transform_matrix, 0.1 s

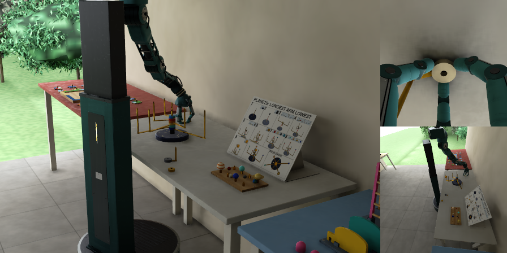R 534 97 15, 0 0 -100, -58 82 0, 34, tips 0 -25 152, 22 13 152, -22 13 152. Base. Camera -1501 -1704 769, 73 63 -28, 65 -76 0
matrix: -0.818 -0.576 -0.004 0.534 -0.576 0.818 -0.002 0.097 0.004 0.001 -1.000 0.015; gripper: 0.034; thumb: 0.000 -0.025 0.152; index: 0.022 0.013 0.152; middle: -0.022 0.013 0.152
base: 0.000 0.000 0.000

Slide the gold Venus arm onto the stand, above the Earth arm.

matrix: -0.818 -0.576 -0.004 0.534 -0.576 0.818 -0.002 0.097 0.005 0.001 -1.000 0.015; gripper: 0.014; thumb: 0.000 -0.001 0.140; index: -0.008 -0.004 0.133; middle: 0.008 -0.004 0.133
